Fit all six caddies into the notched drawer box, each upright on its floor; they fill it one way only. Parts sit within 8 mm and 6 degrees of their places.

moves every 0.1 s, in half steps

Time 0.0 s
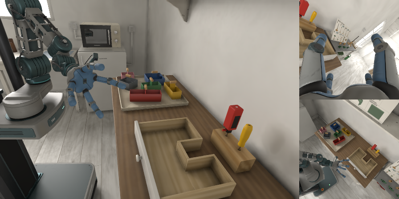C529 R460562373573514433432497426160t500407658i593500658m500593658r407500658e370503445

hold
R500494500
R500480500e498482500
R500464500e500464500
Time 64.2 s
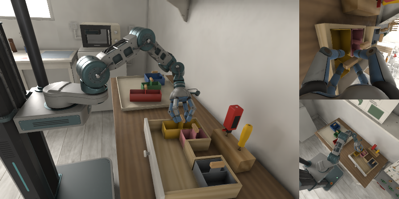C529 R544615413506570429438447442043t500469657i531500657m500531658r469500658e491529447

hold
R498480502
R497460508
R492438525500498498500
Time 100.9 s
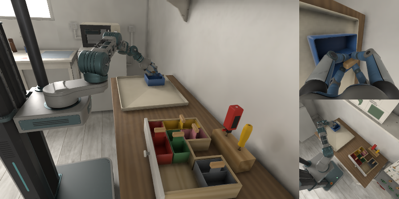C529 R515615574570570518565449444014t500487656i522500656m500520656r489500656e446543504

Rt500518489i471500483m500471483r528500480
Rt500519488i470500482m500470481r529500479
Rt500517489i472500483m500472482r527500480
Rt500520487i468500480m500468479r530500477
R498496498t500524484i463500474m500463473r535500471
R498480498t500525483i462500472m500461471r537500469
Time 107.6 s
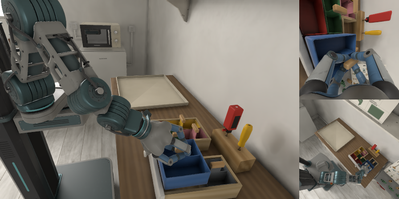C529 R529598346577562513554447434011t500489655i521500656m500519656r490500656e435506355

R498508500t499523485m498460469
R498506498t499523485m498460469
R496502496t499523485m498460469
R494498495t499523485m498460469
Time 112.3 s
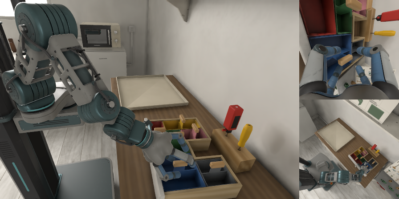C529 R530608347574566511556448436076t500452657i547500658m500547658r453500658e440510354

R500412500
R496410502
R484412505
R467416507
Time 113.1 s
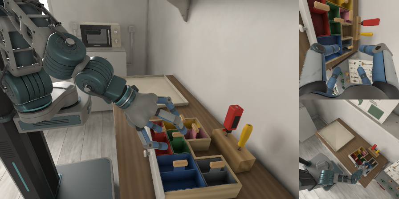C529 R515577349574566510556447436084t500448657i552500657m500551657r448500657e413495367

R416478515e417490527
R423484513e425494526
R437488513
R457492510
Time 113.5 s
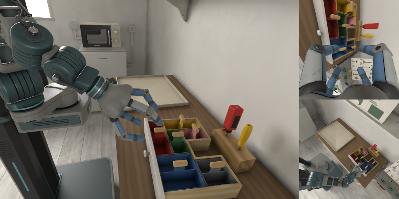C529 R498573352574566510556447436084t500448657i552500657m500551657r448500657e398493373

R475496506
R484498503
hold
R498498500
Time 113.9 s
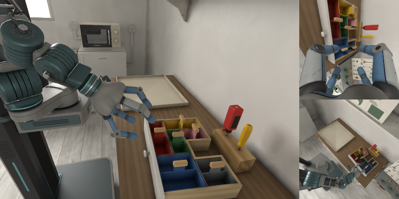C529 R494572353574566511556447436084t500448657i552500657m500551657r448500657e395493375

hold
hold
hold
hold
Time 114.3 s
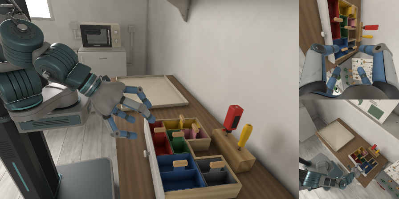C529 R494572353574566511556448436084t500448657i552500657m500551657r448500657e395493375

hold
hold
hold
hold
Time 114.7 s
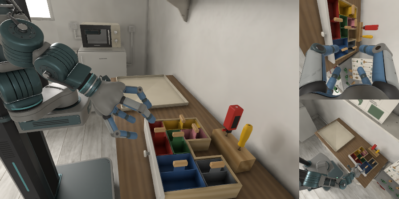C529 R494572353574566511556448436084t500448657i552500657m500551657r448500657e395493375

done
